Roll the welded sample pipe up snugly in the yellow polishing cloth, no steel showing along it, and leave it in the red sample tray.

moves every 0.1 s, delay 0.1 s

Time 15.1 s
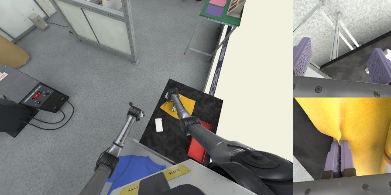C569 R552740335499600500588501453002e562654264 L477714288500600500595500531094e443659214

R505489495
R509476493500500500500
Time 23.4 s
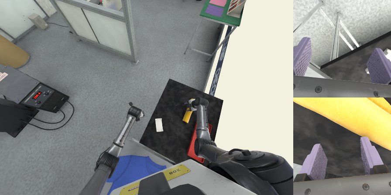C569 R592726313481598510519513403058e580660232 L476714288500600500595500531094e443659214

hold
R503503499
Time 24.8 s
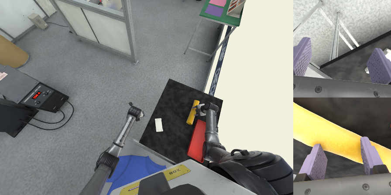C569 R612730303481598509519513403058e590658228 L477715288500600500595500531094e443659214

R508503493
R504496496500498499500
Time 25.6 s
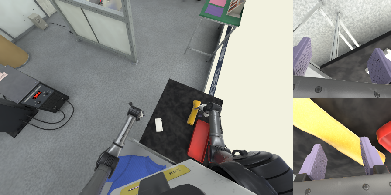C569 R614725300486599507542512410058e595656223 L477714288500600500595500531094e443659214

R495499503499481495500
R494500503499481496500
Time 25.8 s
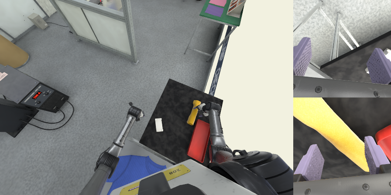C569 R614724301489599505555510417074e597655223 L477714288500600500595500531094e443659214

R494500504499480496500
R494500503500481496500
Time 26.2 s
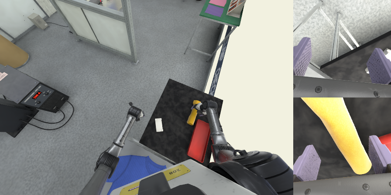C569 R611724302495600502576505435082e600654225 L477714288500600500595500531094e443659214

R494499504499482496500
R496500502500489498500
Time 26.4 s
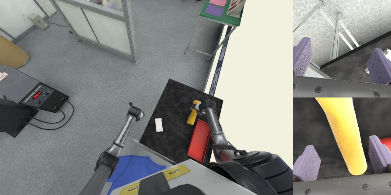C569 R610724303498600500584501446082e602653225 L477714288500600500595500531094e443659214

R498500501500496499500
hold
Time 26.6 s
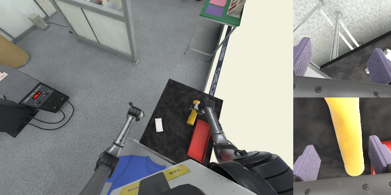C569 R609724304499600500588501452082e603652226 L477714288500600500595500531094e443659214

hold
R503513499
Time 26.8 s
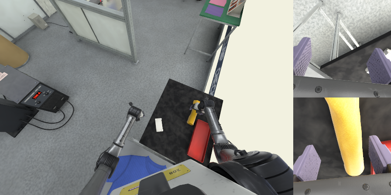C569 R609724304500600500588500452082e603652226 L477714288500600500595500531094e443659214

R506525497
R506531496
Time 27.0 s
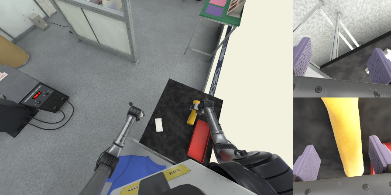C569 R610727303500600500588500452082e602653227 L477714288500600500595500531094e443659214

R505528496
R503523498
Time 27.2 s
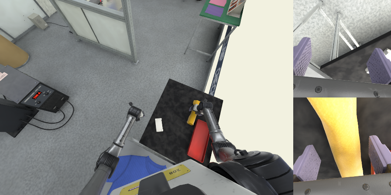C569 R611734302500600500588500452082e601653229 L477714288500600500595500531094e443659214

R501516499
R501509500
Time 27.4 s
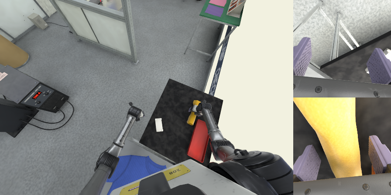C569 R612738302500600500588500452082e600654230 L477714288500600500595500531094e443659214

hold
hold
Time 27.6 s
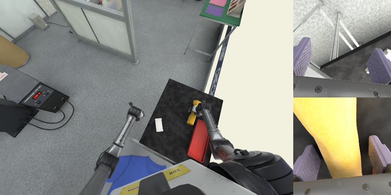C569 R612740302500600500588500452082e599654232 L476714288500600500595500531094e443659214

R500499500500500500460
R500500499500500500460
R500500500500500500460
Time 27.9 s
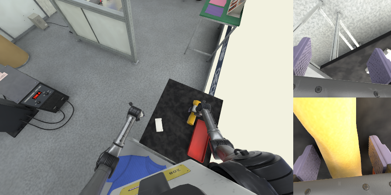C569 R612739302500600500588500452082e599654232 L477714288500600500595500531094e443659214

hold
R500500500500500500460
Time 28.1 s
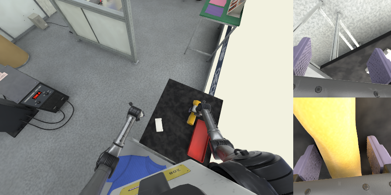C569 R612740302500600500588500452072e599654231 L477714288500600500595500531094e443659214

R500500500500500500460
R500500500500500500460
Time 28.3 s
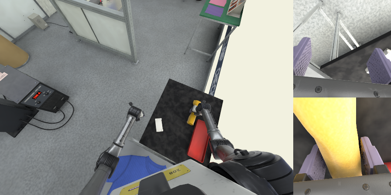C569 R612740302500600500588500452058e599654232 L477714288500600500595500531094e443659214

R500500500500500500460
R500500500500500500490
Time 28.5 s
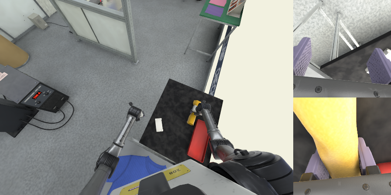C569 R612740302500600500588500452044e599654232 L476714288500600500595500531094e443659214

R500500500500500500490
R500500500500500500490
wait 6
R500489500
R500477500
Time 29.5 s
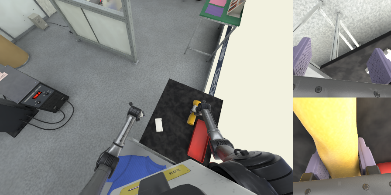C569 R612740302500600500588500452044e599654231 L477714288500600500595500531094e443659214

R501467501
R501462501
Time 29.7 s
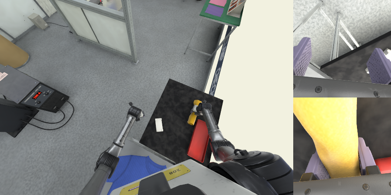C569 R612737302500600500588500452044e601653229 L476714288500600500595500531094e443659214

R500460501
R500463500
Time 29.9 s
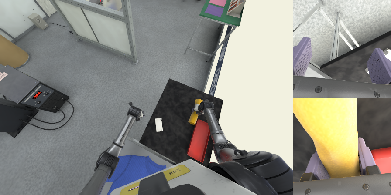C569 R612728302500600500588500452044e603652226 L477714288500600500595500531094e443659214

R501477500
hold
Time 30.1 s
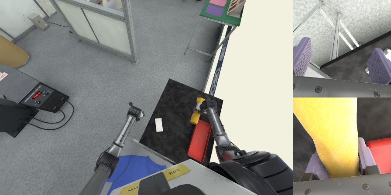C569 R612722302500600500588500452044e605651224 L476714288500600500595500531094e443659214

hold
hold
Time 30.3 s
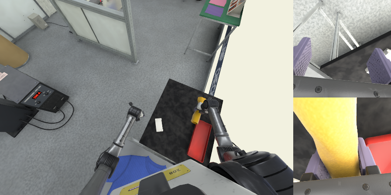C569 R612718302500600500588500452044e606651223 L477714288500600500595500531094e443659214

hold
hold
hold
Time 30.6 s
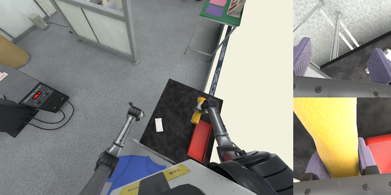C569 R612718302500600500588500452044e606651223 L476714288500600500595500531094e443659214

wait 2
R500500499
R501503492499499498500e496502494
R502507479498499496500e490505484
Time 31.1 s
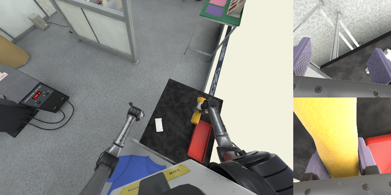C569 R612718302500600500588500452044e606651223 L477714288500600500595500531094e443659214

R503511462496499493500e483506471
R506513447495498490500e476506459
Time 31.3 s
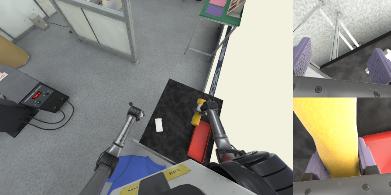C569 R612720296503600498588496453044e604652220 L477714288500600500595500531094e443659214

R511512435494498488500e471504450
R515509426494499487500e468500444
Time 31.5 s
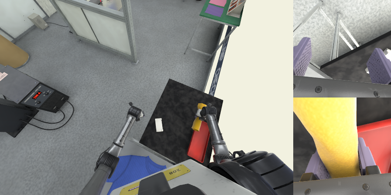C569 R614723285511599494588488455044e599653212 L476714288500600500595500531094e443659214

R518503420494499487500e466495442
R519496421494499488500e465490444
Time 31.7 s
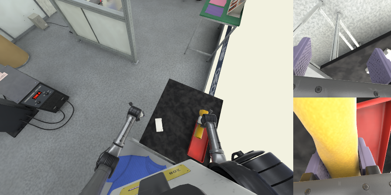C569 R617724269520597490587478456044e593653201 L476714288500600500595500531094e443659214

R519491427494500489500e468487450
R517489438495500490500e473486459
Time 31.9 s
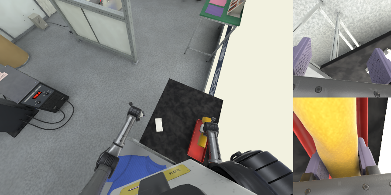C569 R621723252528595486585469458044e585651189 L476714288500600500595500531094e443659214

R513490454497500493500e480488470
R507493473498500496500e488492483
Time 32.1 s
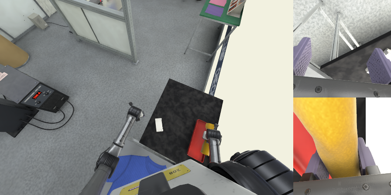C569 R624721240534592483583462459044e579648180 L477714288500600500595500531094e443659214

R503496490
hold
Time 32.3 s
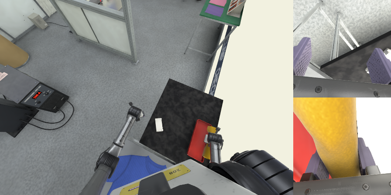C569 R625720236536592482582460459044e577646176 L476714288500600500595500531094e443659214

hold
hold
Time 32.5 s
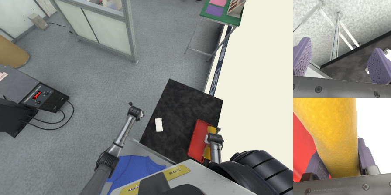C569 R625720235536591482582460459044e576646176 L477714288500600500595500531094e443659214

hold
hold
R497513501
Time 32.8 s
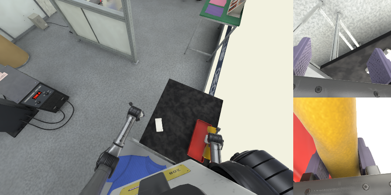C569 R625720236536591482582460459044e576646176 L476714288500600500595500531094e443659214

R493527503501500501500
R486530507503500505500
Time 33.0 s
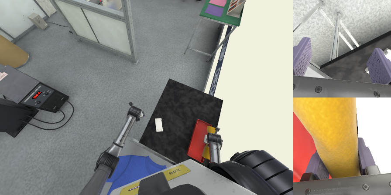C569 R624724236536592482582460459044e576646176 L477715288500600500595500531094e443659214

R481524511505500510500
R479519511506500513500
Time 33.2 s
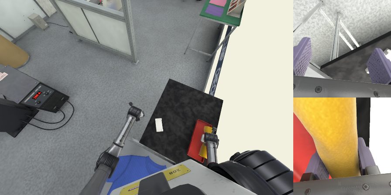C569 R621730237532593484584464458044e575648179 L476714288500600500595500531094e443659214

R479517511507500514500
R481513509507500514500
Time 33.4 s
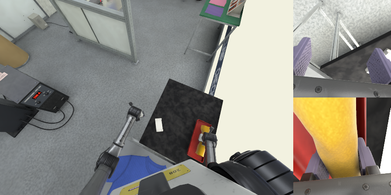C569 R617734240523597489587475457044e575649181 L477714288500600500595500531094e443659214

R483510508507500515500
R488508506507500513500
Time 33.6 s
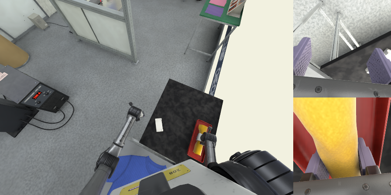C569 R613737242513599494589486456044e575650181 L476714288500600500595500531094e443659214

R493506504505500510500
R497502501503500506500
